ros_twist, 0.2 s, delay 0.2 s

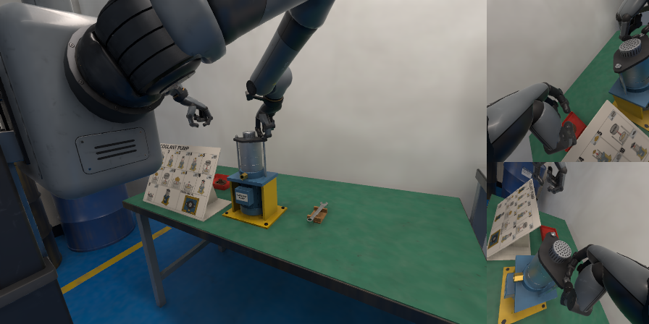R 582 -49 310, 0 -1 -100, 63 77 -1, 0, tips 17 34 107, 25 58 108, 6 44 67, -13 40 59. L 551 253 351, 1 0 -100, -97 26 -1, 6, tips 18 -31 108, 25 -62 109, 6 -43 74, -13 -40 67. Base. Camera -94 -499 456, 74 61 -27, 62 -78 -8

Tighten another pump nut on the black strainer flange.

right_twist: {linear: {x: -0.003, y: -0.003, z: 0.000}, angular: {x: 0.02, y: -0.03, z: -1.65}}
right_gripper: {position: 0.000}
right_thumb: {thumb_x: 0.000, thumb_y: 0.000, thumb_z: 0.000}
right_index: {index_x: 0.000, index_y: 0.000, index_z: 0.000}
right_middle: {middle_x: 0.000, middle_y: 0.005, middle_z: -0.007}
right_ring: {ring_x: 0.000, ring_y: 0.000, ring_z: 0.000}
left_twist: {linear: {x: 0.000, y: 0.000, z: 0.000}, angular: {x: 0.00, y: 0.00, z: 0.00}}
left_gripper: {position: 0.006}
left_thumb: {thumb_x: 0.000, thumb_y: 0.000, thumb_z: 0.000}
left_index: {index_x: 0.000, index_y: 0.000, index_z: 0.000}
left_middle: {middle_x: 0.000, middle_y: 0.000, middle_z: 0.000}
left_ring: {ring_x: 0.000, ring_y: 0.000, ring_z: 0.000}
cmd_vel: {linear: {x: 0.000, y: 0.000}, angular: {z: 0.00}}
